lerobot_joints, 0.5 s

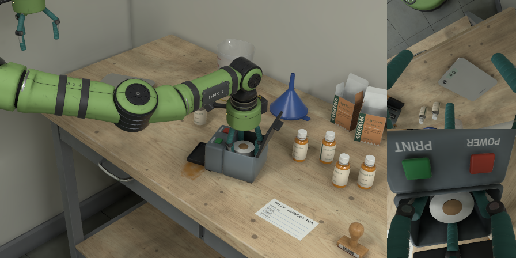R joints 67 42 -48 40 64 -86 32, 600 -449 62, 13 5 -99, 64 76 13, 61. L joints 104 37 -82 121 108 -98 87, 364 98 249, 0 0 -100, 0 100 0, 102. Torso joints 808. Camera -316 -1178 882, 59 59 -55, 71 -71 1
{"right_j1.pos": 67.0, "right_j2.pos": 41.5, "right_j3.pos": -48.4, "right_j4.pos": 40.3, "right_j5.pos": 63.6, "right_j6.pos": -85.6, "right_j7.pos": 31.8, "right_grip.pos": 60, "left_j1.pos": 103.6, "left_j2.pos": 36.6, "left_j3.pos": -82.0, "left_j4.pos": 121.2, "left_j5.pos": 107.8, "left_j6.pos": -97.9, "left_j7.pos": 86.6, "left_grip.pos": 100, "t1.pos": 808.2}

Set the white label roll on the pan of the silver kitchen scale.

{"right_j1.pos": 67.1, "right_j2.pos": 41.8, "right_j3.pos": -48.4, "right_j4.pos": 40.5, "right_j5.pos": 63.6, "right_j6.pos": -85.9, "right_j7.pos": 31.8, "right_grip.pos": 48, "left_j1.pos": 103.6, "left_j2.pos": 36.5, "left_j3.pos": -82.0, "left_j4.pos": 121.2, "left_j5.pos": 107.8, "left_j6.pos": -97.9, "left_j7.pos": 86.6, "left_grip.pos": 100, "t1.pos": 808.2}
